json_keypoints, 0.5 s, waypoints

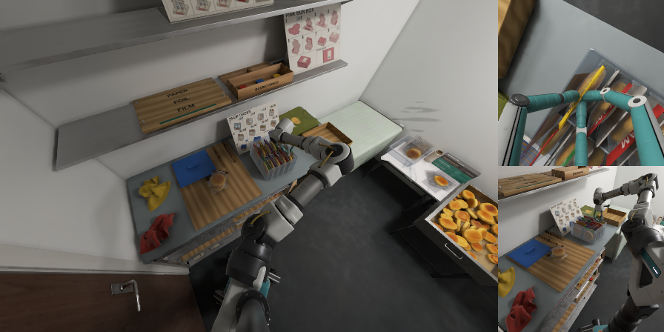R 23 -840 145, -21 -24 -95, 59 74 -32, 3, tips 0 -9 199, 6 5 199, -5 4 199. Base. Head -68 56. Camera 13 -79 1054, 21 -51 -84, -93 -37 0
{"arm": {"points": [48.4, -811.3, 258.7, 16.3, -848.1, 148.5, 29.7, -831.3, 141.3], "thumb": [0.0, -8.8, 198.9], "index": [6.4, 4.6, 198.9], "middle": [-5.2, 3.8, 199.0]}, "base": [0.0, 0.0, 0.000], "head": [-1.190, 0.982]}

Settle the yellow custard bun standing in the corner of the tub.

{"arm": {"points": [50.4, -808.9, 247.5, 19.0, -844.9, 137.0, 30.9, -829.8, 130.5], "thumb": [0.0, -6.7, 198.2], "index": [5.7, 3.3, 198.5], "middle": [-4.2, 2.7, 198.6]}, "base": [0.1, 0.1, 0.000], "head": [-1.188, 0.982]}
